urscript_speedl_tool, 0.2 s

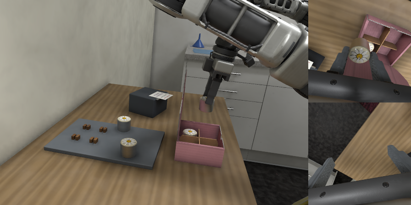R 327 131 900, 0 100 0, -75 0 -66, 110. L 181 230 700, -17 98 1, -6 0 -100, 43. Base. Camera 374, 3 35 94, 100 -7 0

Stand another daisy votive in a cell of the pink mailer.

speedl(in_tool([0.000, 0.000, 0.000, 0.00, 0.00, 0.00]), a=5) # right
rq_move(0) # right
speedl(in_tool([0.061, 0.132, 0.087, 0.05, -0.02, 0.32]), a=5) # left
rq_move(161) # left
set_base([0.000, 0.000, 0.00])
